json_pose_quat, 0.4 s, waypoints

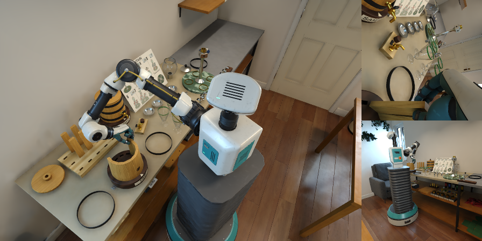R 277 -384 987, -30 36 -88, -85 -53 8, 10, tips 14 34 125, 22 58 125, 5 59 126, -10 40 66, -22 39 60. Base. Camera 491 276 1857, -44 -51 -74, -78 63 3
{"arm": {"position": [0.277, -0.384, 0.987], "rotation": [0.083, -0.844, 0.479, 0.226], "gripper": 0.010, "thumb": [0.014, 0.034, 0.125], "index": [0.022, 0.058, 0.125], "middle": [0.005, 0.059, 0.126], "ring": [-0.010, 0.040, 0.066], "little": [-0.022, 0.039, 0.060]}, "base": [0.000, 0.000, 0.000]}

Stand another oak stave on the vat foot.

{"arm": {"position": [0.278, -0.387, 1.007], "gripper": 0.019, "thumb": [0.013, 0.029, 0.124], "index": [0.021, 0.064, 0.125], "middle": [0.005, 0.065, 0.126], "little": [-0.021, 0.039, 0.060]}, "base": [0.000, 0.000, -0.001]}
